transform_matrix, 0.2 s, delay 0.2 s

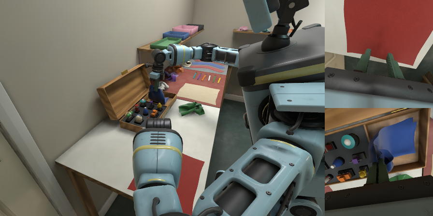R 603 -244 919, 5 0 -100, -1 -100 0, 2. L 364 272 862, 0 0 -100, -100 0 0, 38. Base. Camera 228 594 1374, 31 -78 -55, -92 -38 3
right matrix: 0.999 -0.009 0.053 0.603 -0.009 -1.000 0.004 -0.244 0.053 -0.005 -0.999 0.919; gripper: 0.002
left matrix: 0.002 -1.000 0.002 0.364 -1.000 -0.002 0.002 0.272 -0.002 -0.002 -1.000 0.862; gripper: 0.038
base: 0.000 0.000 0.000

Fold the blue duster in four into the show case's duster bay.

right matrix: 0.999 -0.010 0.052 0.604 -0.010 -1.000 0.008 -0.244 0.052 -0.008 -0.999 0.913; gripper: 0.000
left matrix: 0.001 -1.000 0.002 0.364 -1.000 -0.001 0.002 0.272 -0.002 -0.002 -1.000 0.862
